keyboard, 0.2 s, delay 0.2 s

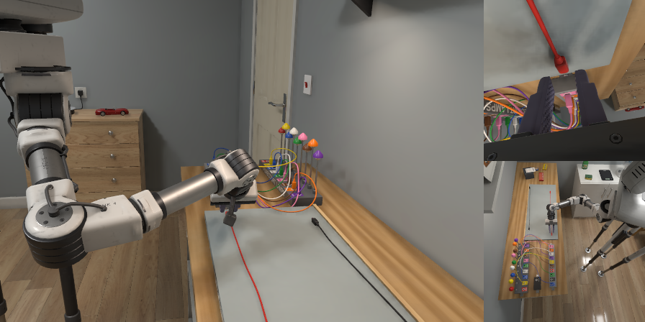R -25 388 905, -12 71 70, -99 0 -17, 24. Base. Camera 442, 1 28 96, 100 -3 0

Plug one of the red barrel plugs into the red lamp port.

> f2
